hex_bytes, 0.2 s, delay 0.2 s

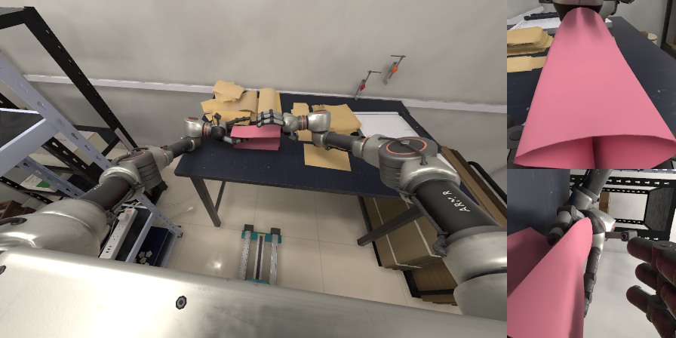R 35 448 570, -99 16 1, -16 -98 -12, 44, tips 0 -18 145, 23 37 147, 0 44 147, -23 37 147. L -40 502 581, 98 10 -14, -16 15 -98, 9, tips 0 13 146, 23 -87 140, 0 -13 148, -23 -74 147. Camera 1320, 0 79 62, 100 0 0

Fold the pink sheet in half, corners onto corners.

80D7C46FA800800800A62800800800800800800800800800800800800800800800800800800FFF800800800800800800800800800800800800
